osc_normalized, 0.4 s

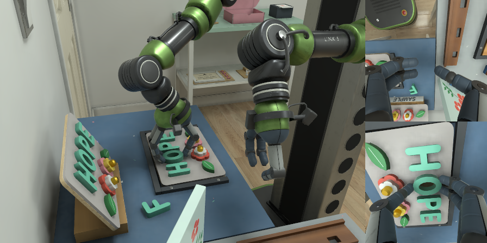R 457 48 791, 0 0 -100, 99 -17 0, 46, tips 0 -31 145, 12 32 147, -12 32 146. L 375 290 882, 0 0 -100, 30 95 0, 27, tips 0 23 129, 12 -21 131, -12 -21 131. Base. Camera 709 667 1268, -35 -79 -50, -91 41 0

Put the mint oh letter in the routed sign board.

[-0.003, -0.002, -0.005, 0.000, 0.000, 0.000, 0.49, 0.000, -0.073, 0.021, 0.000, 0.071, 0.018, 0.000, 0.066, 0.013, 0.000, 0.000, 0.000, 0.000, 0.000, 0.000, 0.57, 0.000, 0.000, 0.000, 0.000, 0.000, 0.000, 0.000, 0.000, 0.000, 0.000, 0.000, 0.000]
